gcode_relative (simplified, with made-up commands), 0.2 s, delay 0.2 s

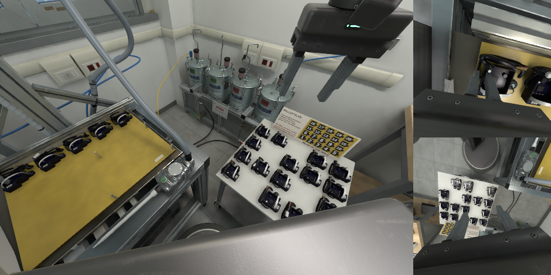R 330 -239 1309, 0 0 -100, 42 91 0, 62. L 468 783 903, 7 6 -100, 64 -77 0, 14. Base. Head -9 51. Camera 125 -12 1463, 62 -10 -78, -17 -99 0

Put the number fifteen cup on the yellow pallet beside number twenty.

T2 G91 G1 X0.9 Y-0.5 Z33.6 A0.0 B0.0 C0.0 S14.1
